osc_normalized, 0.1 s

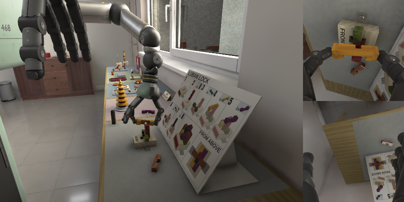R 352 -302 369, 1 1 -100, 0 100 1, 126, tips 0 -75 145, 23 74 147, 0 74 147, -23 74 147. L 490 49 92, -18 -26 -95, 97 13 -22, 67, tips 0 45 145, 23 -78 145, 0 -39 146, -23 -77 145. Base. Camera 471 -603 396, 7 94 -33, 100 -8 -3

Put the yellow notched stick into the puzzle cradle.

[0.000, 0.002, 0.001, 0.000, 0.000, 0.000, -1.00, 0.000, 0.000, 0.000, 0.000, 0.000, 0.000, 0.000, 0.000, 0.000, 0.000, 0.000, 0.000, 0.001, -0.001, -0.038, 0.000, 0.000, 0.000, 0.17, 0.000, 0.000, 0.000, 0.000, 0.000, 0.000, 0.000, 0.000, 0.000, 0.000, 0.000, 0.000, 0.000, 0.000, 0.000]
